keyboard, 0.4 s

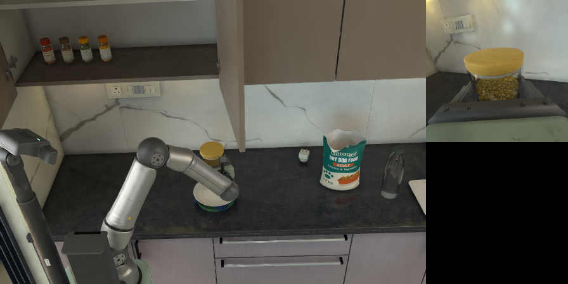R -71 1242 1478, -27 15 95, 96 0 28, 92. Camera 1452, -3 61 79, 100 5 0

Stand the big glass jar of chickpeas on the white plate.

> d2 f34 w1 x10
